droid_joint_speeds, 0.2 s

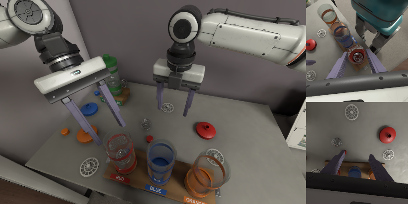R joints 98 19 -87 91 98 -95 89, 456 -48 177, -1 0 -100, -30 -96 1, 79. L joints 103 53 -90 113 131 -85 -69, 323 123 232, -34 -40 -85, -76 65 0, 59. Torso joints 392. Base. Head 3 45. Camera 151 4 513, 70 4 -71, 5 -100 0

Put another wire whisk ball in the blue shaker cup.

[-0.18, -0.72, -0.21, -0.77, -0.19, 0.25, -1.18, 0.46, 0.50, 0.58, -0.14, 0.75, -0.59, 0.01, 1.33, 0.73, 0.000, 0.000, 0.000, 0.00, 0.00, 0.00]
